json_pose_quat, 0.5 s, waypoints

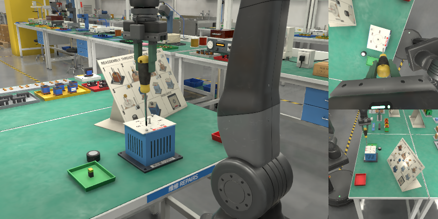R 355 -247 303, 0 0 -100, -96 27 0, 31. Base. Camera 86 553 469, 25 -91 -32, -96 -26 1
{"arm": {"position": [0.355, -0.247, 0.303], "rotation": [0.001, 0.604, -0.797, 0.001], "gripper": 0.031}, "base": [0.000, 0.000, 0.000]}

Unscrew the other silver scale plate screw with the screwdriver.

{"arm": {"position": [0.355, -0.248, 0.292], "rotation": [-0.002, 0.330, -0.944, 0.000], "gripper": 0.021}}
